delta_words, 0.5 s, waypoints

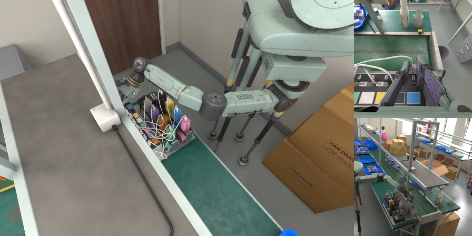R -294 718 567, -59 69 -43, -59 0 81, 15. Base. Camera 928, 0 82 57, 100 0 0

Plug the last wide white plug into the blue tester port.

R right 25 up 11 away 19 tipaway 0 close 15 B500500500
